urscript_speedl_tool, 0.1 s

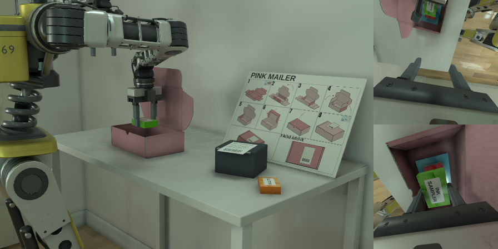R -142 278 1449, 0 100 0, 79 0 61, 54. L -297 46 1550, 0 100 0, -79 0 -61, 70. Base. Camera 1172, 0 19 98, 100 0 0

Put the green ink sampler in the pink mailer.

speedl(in_tool([0.004, 0.002, 0.123, 0.00, 0.00, 0.00]), a=5) # right
rq_move(136) # right
speedl(in_tool([0.000, 0.000, 0.000, 0.00, 0.00, 0.00]), a=5) # left
rq_move(92) # left
set_base([0.000, 0.000, 0.00])
